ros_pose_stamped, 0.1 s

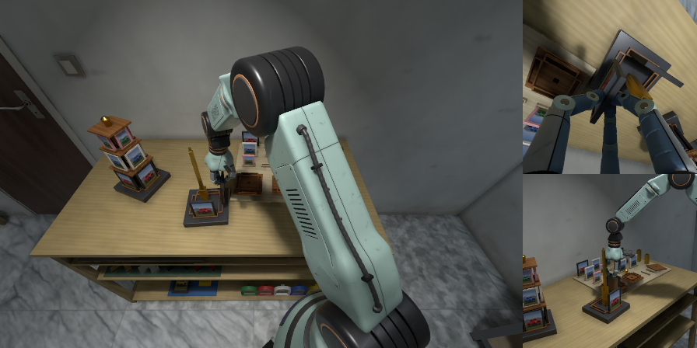R 556 -3 159, 7 8 -99, 50 86 10, 3, tips 0 -16 146, 5 4 146, -6 4 146. Base. Head -34 47. Camera 35 166 764, 56 -38 -73, -56 -83 0
pose: {position: {x: 0.5560, y: -0.0027, z: 0.1594}, orientation: {x: 0.260, y: 0.964, z: 0.048, w: 0.021}}
gripper: {position: 0.0034}
thumb: {thumb_x: 0.0000, thumb_y: -0.0160, thumb_z: 0.1464}
index: {index_x: 0.0052, index_y: 0.0036, index_z: 0.1460}
middle: {middle_x: -0.0057, middle_y: 0.0037, middle_z: 0.1459}
base: {forward: 0.0000, left: 0.0000, turn_left: 0.000}
head: {pan: -0.593, tilt: 0.826}

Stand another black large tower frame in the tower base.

pose: {position: {x: 0.5538, y: 0.0121, z: 0.1434}, orientation: {x: 0.255, y: 0.965, z: 0.052, w: 0.018}}
gripper: {position: 0.0028}
thumb: {thumb_x: 0.0000, thumb_y: -0.0002, thumb_z: 0.1385}
index: {index_x: -0.0128, index_y: -0.0071, index_z: 0.1326}
middle: {middle_x: 0.0121, middle_y: -0.0069, middle_z: 0.1333}
